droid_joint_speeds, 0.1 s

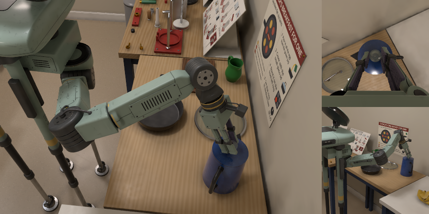R joints 74 106 -68 95 -94 89 47, 780 -243 207, 47 -20 -86, -40 -92 0, 29. Torso joints 618. Base. Camera 637 -714 868, -9 66 -75, 99 14 1

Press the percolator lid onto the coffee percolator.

[0.00, 0.00, 0.00, 0.00, 0.00, 0.00, 0.00, 0.56, 0.000, 0.000, 0.000, 0.00]
